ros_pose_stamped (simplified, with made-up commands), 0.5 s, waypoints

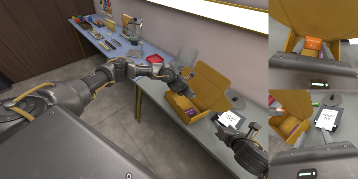R 545 -210 126, 80 17 -57, 21 -98 0, 54. L 668 -13 128, 60 -39 -69, -55 -84 0, 57. Base. Camera 116 42 663, 55 35 -76, 54 -84 0
right_pose: {position: {x: 0.5450, y: -0.2099, z: 0.1256}, orientation: {x: -0.882, y: -0.094, z: -0.459, w: 0.048}}
right_gripper: {position: 0.0542}
left_pose: {position: {x: 0.6683, y: -0.0127, z: 0.1279}, orientation: {x: 0.882, y: -0.264, z: 0.375, w: 0.111}}
left_gripper: {position: 0.0568}
base: {forward: 0.0000, left: 0.0000, turn_left: 0.000}

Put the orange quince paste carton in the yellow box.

right_pose: {position: {x: 0.5449, y: -0.2100, z: 0.1255}, orientation: {x: -0.882, y: -0.094, z: -0.459, w: 0.048}}
left_pose: {position: {x: 0.6785, y: -0.0185, z: 0.0821}, orientation: {x: 0.898, y: -0.268, z: 0.333, w: 0.099}}
left_gripper: {position: 0.0553}
